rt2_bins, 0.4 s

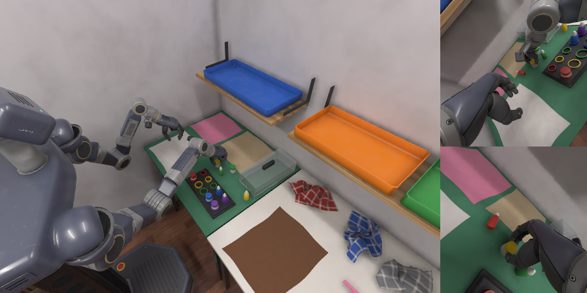R 627 109 38, 0 0 -100, 98 17 0, 23, tips 15 26 124, 24 65 125, 7 64 125, -10 40 60, -21 40 54. L 480 272 172, -1 0 -100, -94 34 0, 33, tips 15 -22 124, 24 -70 125, 6 -70 125, -10 -40 66, -21 -39 60. Base. Camera 233 -584 915, 37 62 -69, 82 -56 -6

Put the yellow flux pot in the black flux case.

0 128 128 134 128 128 128 232 127 129 128 128 128 128 128 128 128 128 129 127 128 129 127 128 128 128 128 128 128 166 128 128 128 128 128 128 128 128 128 128 128 128 128 128 128 128 128 128
